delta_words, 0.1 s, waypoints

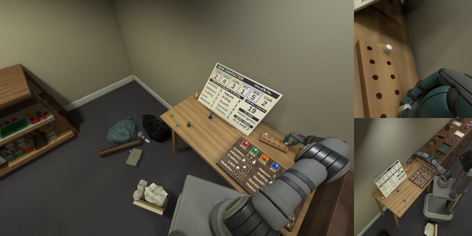R 636 701 350, 0 100 0, -4 0 100, 7, tips 13 30 106, 20 49 106, 5 49 106. Base. Camera 1483, 0 80 61, 100 0 0

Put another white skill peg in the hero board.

R right 0 tipaway 0 close 7t501509497i499498499m500499498 B501500500
